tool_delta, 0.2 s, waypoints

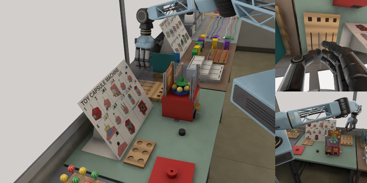R 1 626 1318, -8 98 -17, -39 -19 -90, 0, tips 0 -11 175, 30 9 177, 0 9 178, -30 9 178. Camera 785, -3 52 85, 100 7 0

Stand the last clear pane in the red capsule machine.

R516518470500497521501t500523487i500488494m500487494r500486494
